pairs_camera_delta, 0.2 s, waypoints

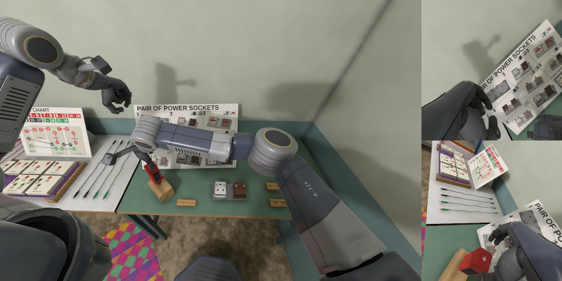R -245 81 541, 0 72 70, -72 -48 49, 62, tips 15 8 124, 23 85 126, 6 86 125, -10 40 66, -21 39 60. L -292 -103 476, 0 71 70, -17 69 -70, 4, tips 17 -33 107, 18 -61 108, 6 -43 74, -10 -40 66, -21 -39 60. Base. Camera 693, 0 -71 -70

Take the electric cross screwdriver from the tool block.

R: position x=+1 y=+13 z=+14 rotation rx=+0.4 ry=+0.0 rz=+0.0 grip=-1 thumb thumb_x=+0 thumb_y=+0 thumb_z=+0 middle middle_x=+0 middle_y=+0 middle_z=+0 ring ring_x=+0 ring_y=+0 ring_z=+0 little little_x=+0 little_y=+0 little_z=+0 | L: position x=+0 y=+0 z=+0 rotation rx=+0.0 ry=-0.1 rz=+0.0 grip=+1 thumb thumb_x=+0 thumb_y=+0 thumb_z=+0 index index_x=+0 index_y=+0 index_z=+0 middle middle_x=+0 middle_y=-1 middle_z=+0 ring ring_x=+0 ring_y=+0 ring_z=+0 little little_x=+0 little_y=+0 little_z=-1 | base forward=+0 left=+0 turn_left=+0.0
